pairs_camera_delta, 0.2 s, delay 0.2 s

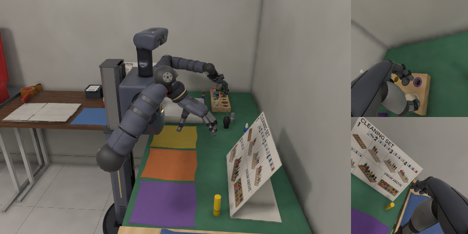R 72 43 997, 1 89 45, 100 3 -7, 96, tips 15 -12 123, 21 106 124, 4 106 125, -13 107 122, -28 104 102. L 303 -142 1871, 1 89 45, -83 25 -49, 42, tips 14 -18 124, 24 -75 125, 6 -75 125, -10 -40 66, -21 -39 60. Base. Camera 842, -1 -89 -45

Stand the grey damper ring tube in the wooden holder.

R: position x=+0 y=+0 z=+0 | L: position x=+33 y=+34 z=-66 rotation rx=+0.1 ry=+10.5 rz=+5.3 thumb thumb_x=+0 thumb_y=+0 thumb_z=+0 index index_x=+0 index_y=+0 index_z=+0 middle middle_x=+0 middle_y=+0 middle_z=+0 ring ring_x=+0 ring_y=+0 ring_z=-1 little little_x=+0 little_y=+0 little_z=+0 | base forward=+0 left=+0 turn_left=+0.0
